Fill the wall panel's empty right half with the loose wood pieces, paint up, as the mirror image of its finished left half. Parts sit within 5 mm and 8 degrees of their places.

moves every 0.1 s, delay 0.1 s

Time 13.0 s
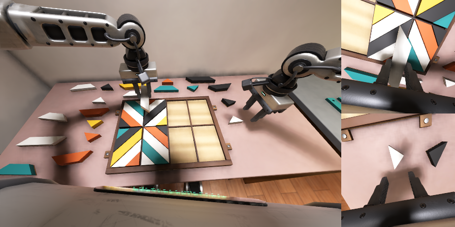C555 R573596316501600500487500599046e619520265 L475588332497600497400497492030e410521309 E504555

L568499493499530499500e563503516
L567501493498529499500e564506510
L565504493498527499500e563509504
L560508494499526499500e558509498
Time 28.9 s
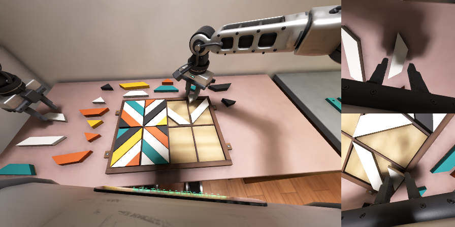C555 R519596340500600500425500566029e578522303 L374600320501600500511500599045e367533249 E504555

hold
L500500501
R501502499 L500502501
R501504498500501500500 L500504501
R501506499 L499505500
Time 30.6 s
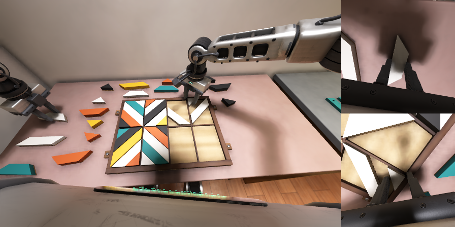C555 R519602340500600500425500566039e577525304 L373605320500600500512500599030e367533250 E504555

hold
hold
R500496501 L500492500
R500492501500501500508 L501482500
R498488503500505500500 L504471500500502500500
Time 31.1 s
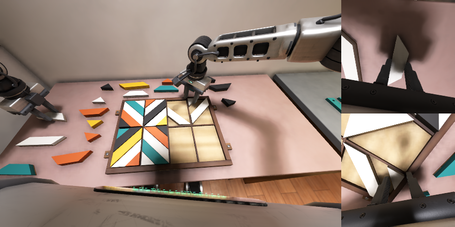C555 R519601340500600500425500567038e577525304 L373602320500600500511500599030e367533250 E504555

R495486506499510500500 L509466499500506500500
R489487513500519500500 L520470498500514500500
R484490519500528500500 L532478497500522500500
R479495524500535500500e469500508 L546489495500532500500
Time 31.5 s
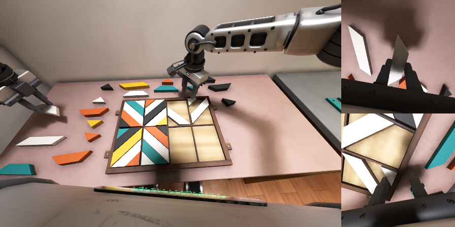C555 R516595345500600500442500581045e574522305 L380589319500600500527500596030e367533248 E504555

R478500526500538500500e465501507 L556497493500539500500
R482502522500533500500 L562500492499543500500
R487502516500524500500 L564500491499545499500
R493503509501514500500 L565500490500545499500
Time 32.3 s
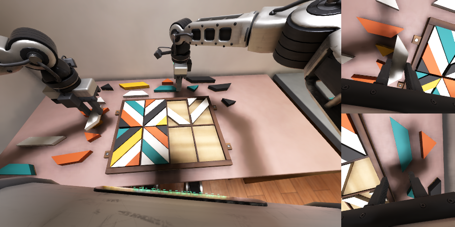C555 R506596356500600500499500600045e557525308 L433587311499600500600501501030e372524269 E504555

R500500500 L565501487500545499500e540482555
L565500486500545499500e546482553
L565500485500545499500e554485550
L565500485500545499500
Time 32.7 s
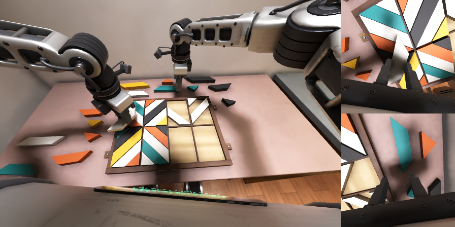C555 R506596356500600500498500600045e557525308 L461587305499600500577501437030e389516292 E504555

L565500484500545499500
L566500483499545499500
L566500482499545499500
L566500481500545499500e572502516
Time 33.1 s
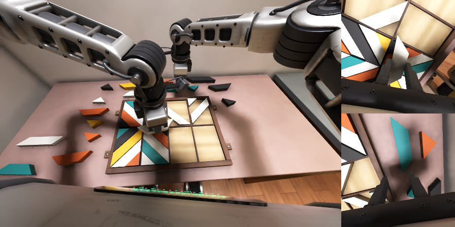C555 R506596356500600500498500600045e557525308 L489587297499600500519500402030e417513310 E504555

L565501481500545499500e571503508
L562504481500543499500
L557508482500539499500
L546513486500531499500
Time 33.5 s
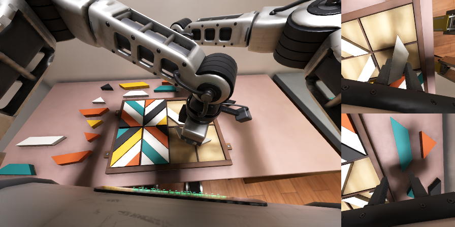C555 R506596356500600500498500600045e557525308 L519589288499600500448499414030e454517314 E504555

L534517490500522499500
L520515495500513499500
L509511499500506499500
L503506500
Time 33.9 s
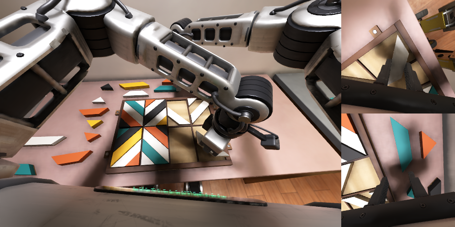C555 R506596356500600500498500600045e557525308 L528595285500600500430500428030e464521312 E504555

hold
hold
hold
L500502501
L500504500
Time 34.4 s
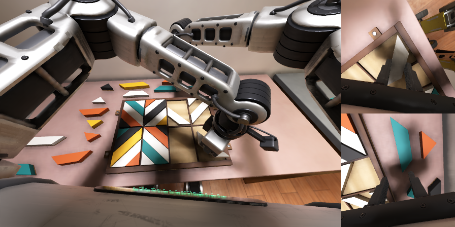C555 R506596356500600500498500600045e557525308 L529596285500600500430500429030e465522312 E504555

L500505500
L500505500
L500505500
L500506500
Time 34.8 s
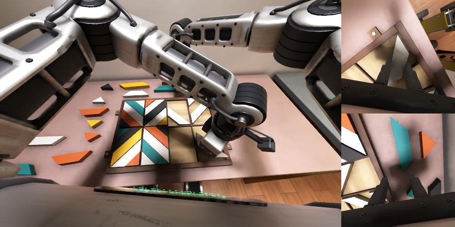C555 R506596356500600500498500600045e557525308 L529598285500600500430500429030e465523312 E504555

L500506500
L500505500
L500504500
L500503500500499500500
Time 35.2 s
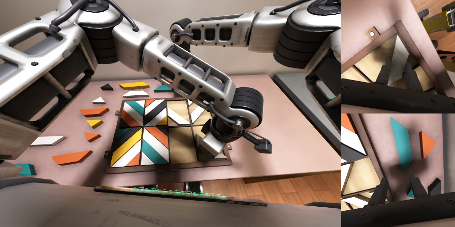C555 R506596356500600500498500600045e557525308 L529601285500600500430500429030e465525312 E504555

L500503499500498500500
L499503498500497500500
L499502497500497500500
L499502496500497500510
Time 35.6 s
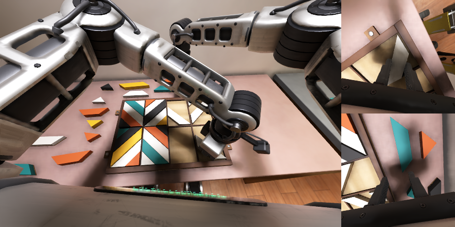C555 R506596356500600500498500600045e557525308 L529602284500600500433500426030e465525312 E504555

L500501497500498500507
hold
hold
hold
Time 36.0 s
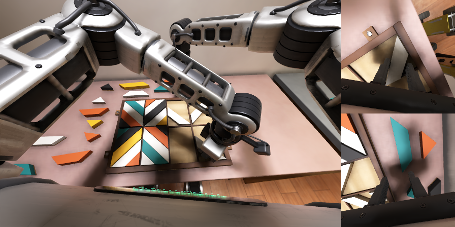C555 R506596356500600500498500600045e557525308 L529602283500600500434500425037e466526312 E504555

hold
R508499500 L499494501
R517499500 L499488501500500500508
R526499501 L495481503500499500500
R530499502 L488477508500498500500
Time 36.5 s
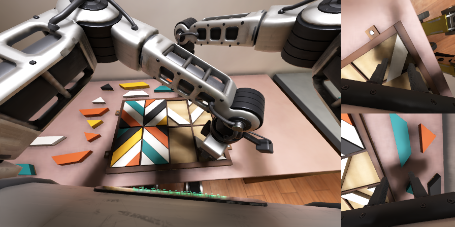C555 R511595356500600500498500600045e560524308 L528599284500600500434500425045e465524312 E504555

R519499505 L476480516500496500500
R499499507 L464485522500494500500
R472502508 L451492528500493500500
R451506509 L441498530500491501500
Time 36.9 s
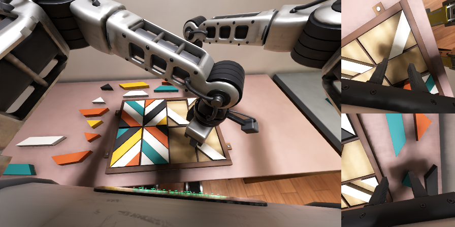C555 R515595359500600500498500600045e565524307 L515590291501600500440500420045e452519314 E504555

R445509508 L434500529500490501500e430494494
R450511507 L432500526500491500500
R468510504 L431500522500491500500
R485507501 L428501518500490501500
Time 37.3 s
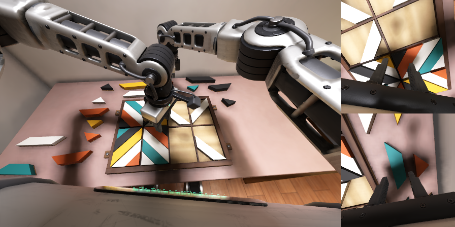C555 R492600362500600500498500600045e537532307 L483590305501600500453500411045e413517309 E504555

R496503502 L427500514500490501500
L427500511500490501500e435506450
R500500500 L426500507500491501500e440508441
L426500504500491501500e449514436
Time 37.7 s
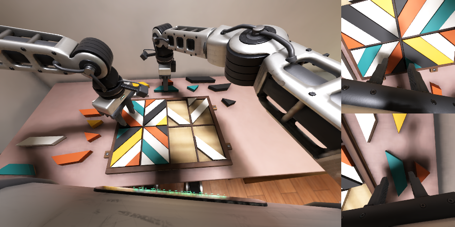C555 R491600362500600500498500600045e535533306 L455590309501600500466500406045e390519294 E504555

L426500499500490501500e458518431
L426500495500490501500e467522428
L428500491500490501500
L429500488500490501500
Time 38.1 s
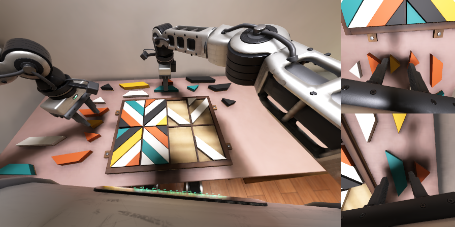C555 R491600362500600500498500600045e535533306 L423590308501600500480500402045e370528263 E504555

L431500485500491501500
L433501482500491501500e502522444
L438505480499490501500e506521454
L445510480499491501500
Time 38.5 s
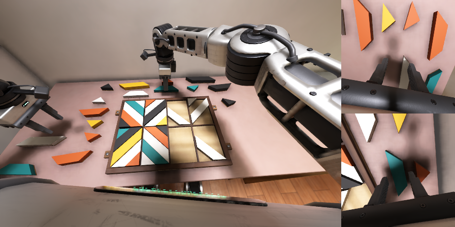C555 R491600362500600500498500600045e535533307 L390592299501600500496500400045e368541231 E504555

L457516483500493501500
L469519487500495501500
L483517492
L493513497500499501500
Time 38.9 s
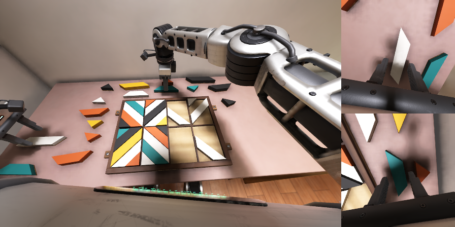C555 R491601362500600500498500600045e535533306 L377598294501600500503500400045e370543222 E504555

L497507499
hold
hold
hold
L503504500
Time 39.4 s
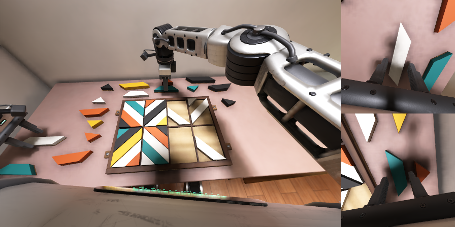C555 R491601362500600500498500600045e535533306 L376601293500600500504500400045e371543221 E504555

L506509500
L504510500
L501508500e500502501
Le500502500
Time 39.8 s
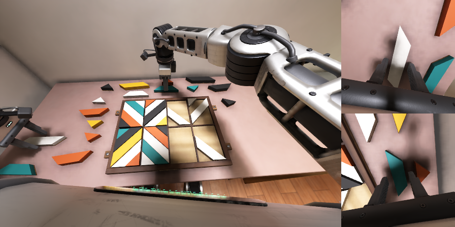C555 R491601362500600500498500600045e535533306 L377604293500600500504500400045e370543222 E504555

hold
hold
L500500500500500500460
L500500500500500500460
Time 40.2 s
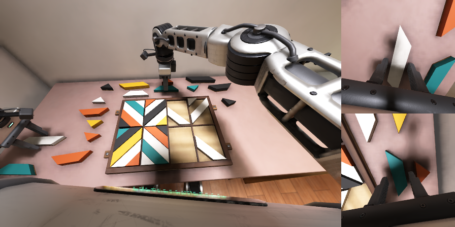C555 R491600362500600500498500600045e535533306 L377604293500600500504500400045e370543221 E504555

L500500500500500500461
hold
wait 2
L500492500
L501482500
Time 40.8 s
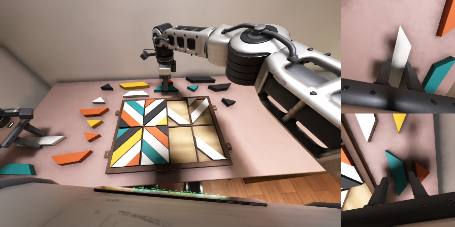C555 R491600362500600500498500600045e535533306 L377604293500600500504500400030e371543221 E504555

L503472502e500502502
L508466504500499500500e499502506
L518470509500496500500e496498513
L529478513500494500500
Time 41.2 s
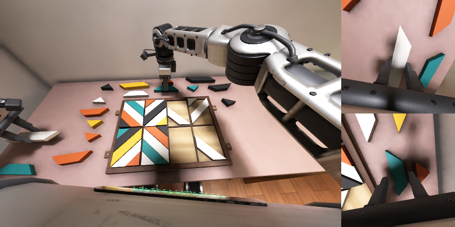C555 R491601362500600500498500600045e535533306 L379594294500600501504501400030e370543222 E504555

L543488518500492499500
L555496520500489499500
L562500519500488499500
L566501517501488499500
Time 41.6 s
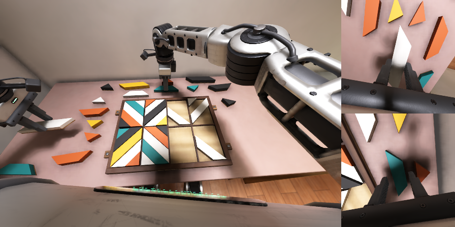C555 R491600362500600500498500600045e535533306 L397587301500600500517500401030e367538235 E504555

L568501513501488498500
L569501510501488498500e513475563
L570500507501488498500
L571499503501488499500
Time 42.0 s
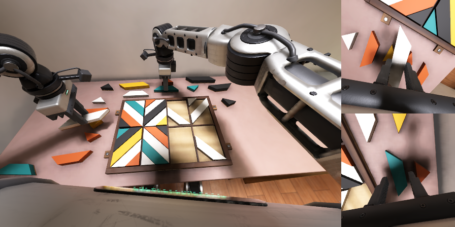C555 R491600362500600500498500600045e535533306 L426588307501600501534501406030e370528262 E504555

L571500498501488498500
L571500495501488498500e548480562
L570500491500488498500e558482557
L569500488500488498500e564488550
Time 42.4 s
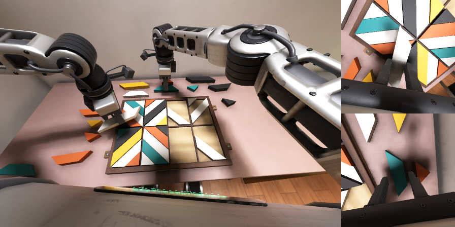C555 R491600362500600500498500600045e535533306 L461587306502600503552502415030e394516297 E504555

L568500485501488498500e567492542
L566500482501488498500e570494533
L562504479500488498500e568499524
L555508479500489498500e562503516
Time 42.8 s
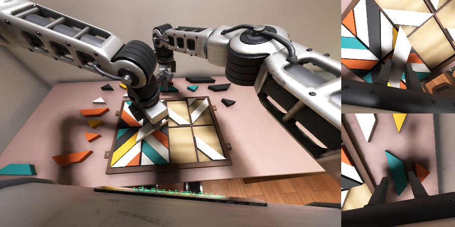C555 R491601362500600500498500600045e535533306 L486588300502600504565501424030e417514310 E504555

L543512482500492498500e550506509
L530515487500494498500
R500500500 L516513493
L507509497501498499500
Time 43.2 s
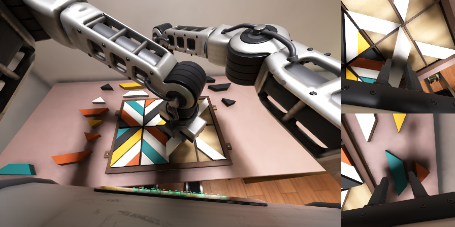C555 R491600362500600500498500600045e535533306 L506593291504600504575500434030e441517315 E504555

L502505499
L501502500500500500500
hold
hold
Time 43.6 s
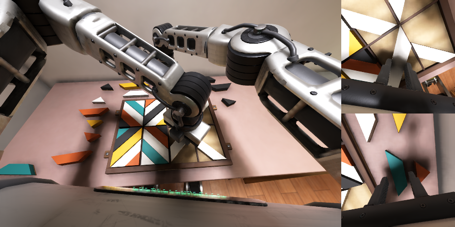C555 R491600362500600500498500600045e535533306 L507595291504600505576500435030e442517315 E504555

hold
R500502500 L500502500
R500505501 L500505501
R500506501 L500506501
R500505501 L500505500
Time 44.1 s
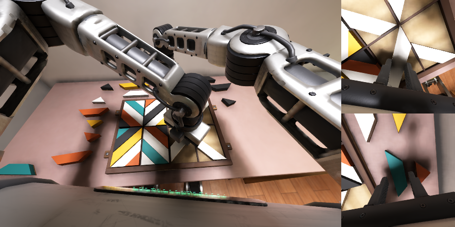C555 R491601362500600500498500600045e535534306 L507596291504600505576500435030e442518315 E504555

R500504500 L500505500
R500505500 L500505500
R500505500 L500505500
L500504500
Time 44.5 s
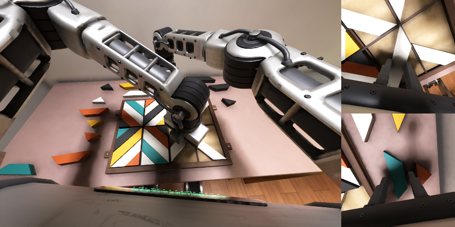C555 R491603363500600500498500600045e534535306 L507598291504600505576500435030e443519315 E504555

R500501500500500500460 L500503499
R500500500500500500460 L499503499
R500500500500500500490 L499502499
R500500500500500500490 L499501499
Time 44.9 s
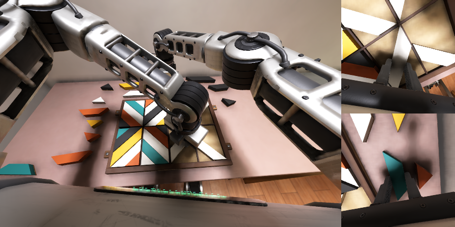C555 R491604363500600500498500600030e534536306 L507600291504600505576500435030e443520316 E504555

R500500500500500500490 L499501499499500501500
L500503499498500502500
L500504500497500502500
L500504501497500502500
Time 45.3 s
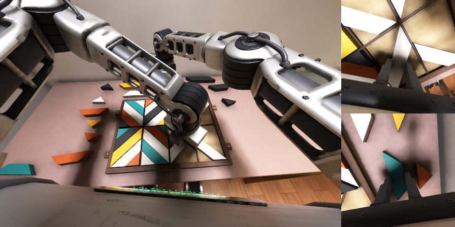C555 R491604363500600500498500600030e534536306 L507601290503600503576500435030e443521316 E504555

L501503501498500502510
L501501500499500501507
L500500500
hold
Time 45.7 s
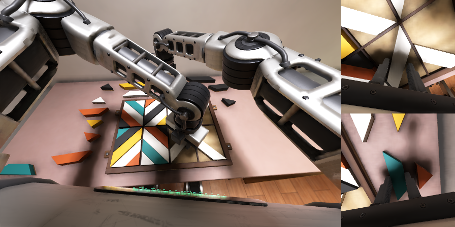C555 R491604363500600500498500600030e534536306 L507602291500600500576500435037e444522316 E504555

hold
hold
R500493500 L500494500
R500485500 L498487500500501500508
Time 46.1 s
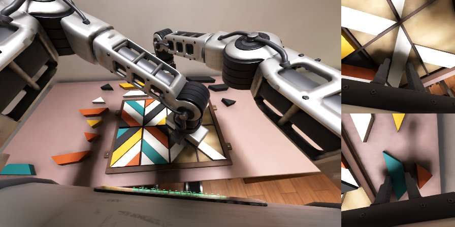C555 R491604363500600500498500600030e534536306 L507602291500600500576500435037e444522316 E504555

R503476498500499500500 L491481503500502500500
R507472495500496500500 L480478506500503500500
R516475488501489500500 L462480511500506500500
R525481480501482500500 L445485516500509501500
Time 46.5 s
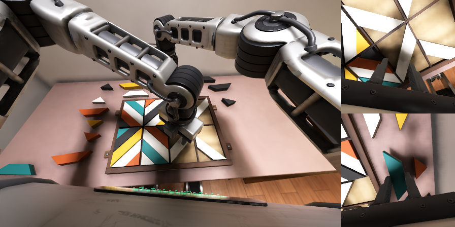C555 R493593361500600501493499600030e539529307 L501593293501600500573500432045e437518315 E504555

R534489473502476500500 L435492520500512500500e426494478
R540497468502471499500 L429498521500513500500e421499467
R543502465502469498500e558485488 L426500522500514501500
R544505465502468498500e555490484 L425501524500516501500
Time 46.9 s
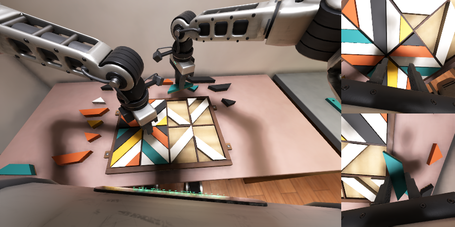C555 R511590347500600505451495587030e570519305 L467591303501600500557500418045e398517300 E504555

R538507469502472498500e547495483 L427501525500516501500
R529509476501479499500e533499486 L431500525500516501500
R518509486500487499500 L435500525500516501500
R509507494500494499500 L439501525500516501500
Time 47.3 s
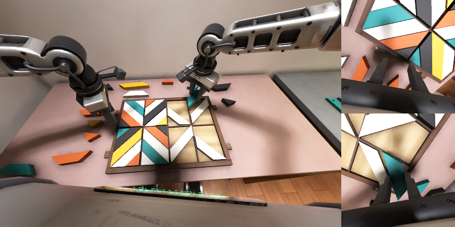C555 R524593336499600508426494567030e585517299 L437590313501600500536500407045e376523277 E504555

R503505498 L446504524500516501500
L453509523500515501500
L463514519500512501500
L474518514501509501500
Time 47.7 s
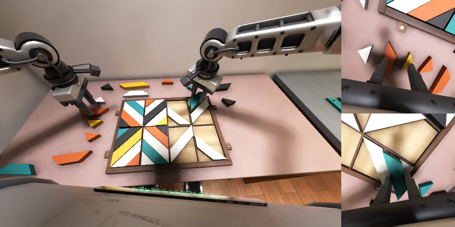C555 R525594336500600508425495565030e586518299 L419593322501600499517499401045e372526269 E504555

L485517508501505501500
L493513504500502500500
L498508501500501500500
hold
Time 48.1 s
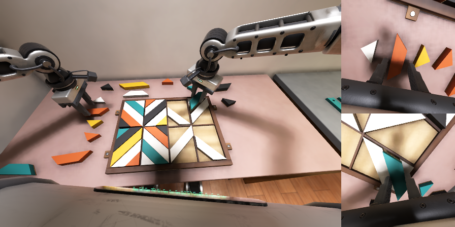C555 R525594336500600508425495565030e586518299 L413599325500600500510500400045e372528268 E504555

hold
hold
R501500499 L500501501
R501501499 L500504501
R501503499 L500505501
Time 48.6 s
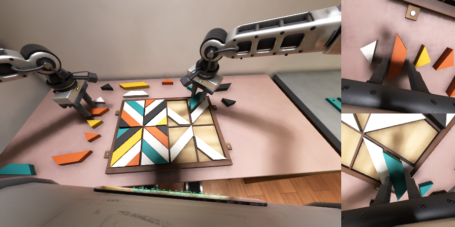C555 R525594336500600508425495565030e586518299 L413600325500600500510500400045e372528268 E504555

R500505500 L500505501
R500505500 L500505501
R500505500 L500505500
R501504499 L500504500
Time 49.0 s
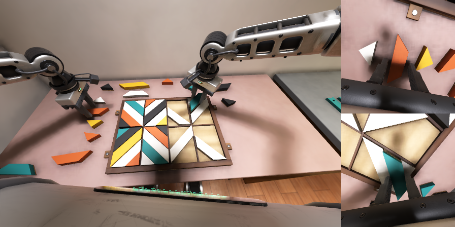C555 R525596336500600508425495565030e586518299 L413602325500600500510500400045e372529269 E504555

R502502498 L500503500500500500460
R501502499499500499500 L500501500500500500460
R500503500498500497500 L501500500500500500460
R499504500498501497500 L500500500500500500490
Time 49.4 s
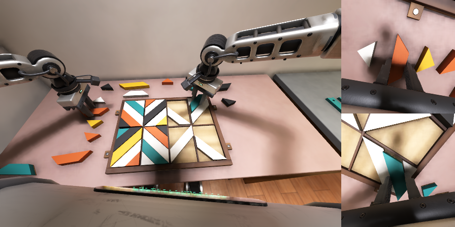C555 R526597335500600507425496566030e586519299 L413603325500600500510500400030e372529269 E504555

R500503500498501498500 L500500500500500500490
R500502500499500499500 L500500500500500500490
R500503500
R499503499
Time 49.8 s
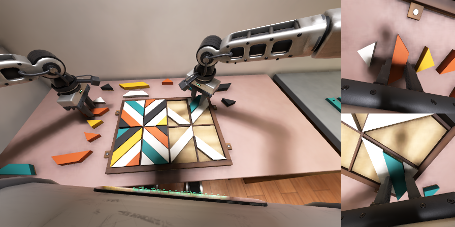C555 R526599335504600505425500566030e583520301 L413603325500600500510500400030e372529269 E504555

R498503498
R498502498
R499503499499500501500
R500503500498500501500
